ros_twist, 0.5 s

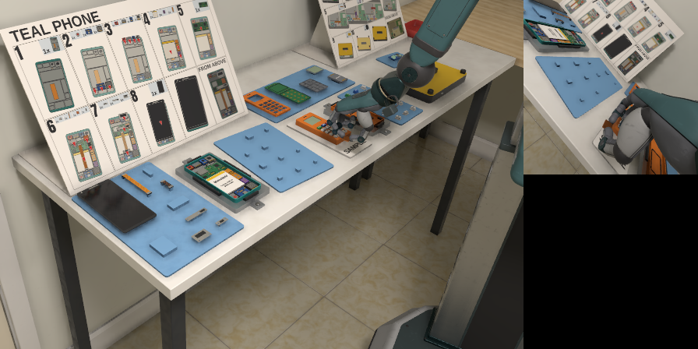R 22 -451 848, 0 0 -100, -11 -99 0, 4, tips 18 33 106, 18 60 108, 6 44 64. Base. Camera 1099 -179 1507, -74 -33 -58, -45 89 7

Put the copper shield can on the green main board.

twist: {linear: {x: -0.002, y: 0.000, z: 0.000}, angular: {x: 0.00, y: 0.00, z: 0.00}}
gripper: {position: 0.000}
thumb: {thumb_x: 0.000, thumb_y: 0.000, thumb_z: 0.000}
index: {index_x: 0.000, index_y: 0.000, index_z: 0.000}
middle: {middle_x: 0.000, middle_y: 0.000, middle_z: 0.000}
cmd_vel: {linear: {x: -0.141, y: -0.008}, angular: {z: 0.247}}
